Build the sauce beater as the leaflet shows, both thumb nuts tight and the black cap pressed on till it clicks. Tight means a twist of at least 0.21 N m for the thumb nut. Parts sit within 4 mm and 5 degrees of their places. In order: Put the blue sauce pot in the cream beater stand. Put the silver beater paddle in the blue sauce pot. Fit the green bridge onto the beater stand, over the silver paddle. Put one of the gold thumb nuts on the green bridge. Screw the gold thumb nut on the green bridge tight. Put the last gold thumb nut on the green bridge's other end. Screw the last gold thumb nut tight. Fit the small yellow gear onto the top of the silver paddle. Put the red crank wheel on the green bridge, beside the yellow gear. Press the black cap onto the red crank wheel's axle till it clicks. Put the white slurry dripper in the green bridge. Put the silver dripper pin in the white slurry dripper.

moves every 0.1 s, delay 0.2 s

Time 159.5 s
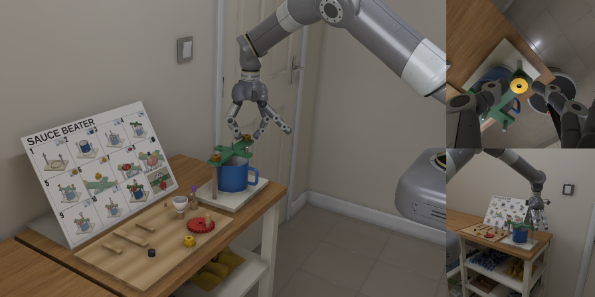C522 R523624589500600500592500540037t500469676i530625657m500529678r470625657e570513512

R500500500500449500500
R500500500500449500500
R499499500500448500500
R499499500499448500500
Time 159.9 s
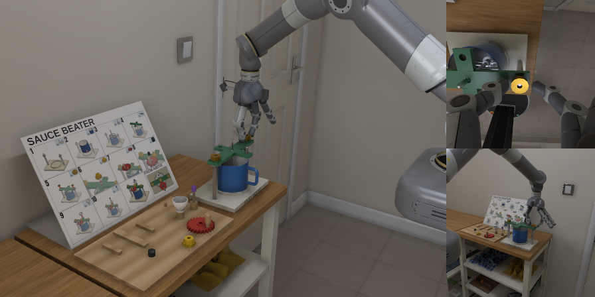C522 R523624589500600501544499590037t500469676i530625657m500529678r470625657e574511516

R500500500500448500500
R500500500500448500500
R500499500500448500500
R500500500500448500500
